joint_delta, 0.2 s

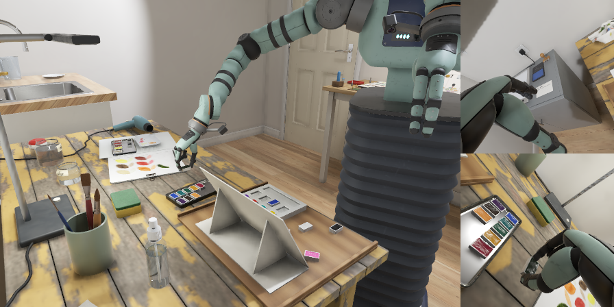R joints -7 71 -25 83 39 -31 64, 343 -591 804, -1 -6 -100, 91 -42 2, 15, tips 13 21 104, 13 59 105, 5 38 54. L joints 68 16 -41 81 65 -116 93, 566 -3 1090, 0 0 -100, -100 0 0, 81, tips 13 10 103, 18 -89 104, 3 -89 105. Torso joints 342. Base. Camera 1067 -34 1209, -81 -44 -37, -48 88 -1

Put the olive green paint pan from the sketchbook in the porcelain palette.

R469452553608429367587485t501506499i500493498m500500500 B500500500
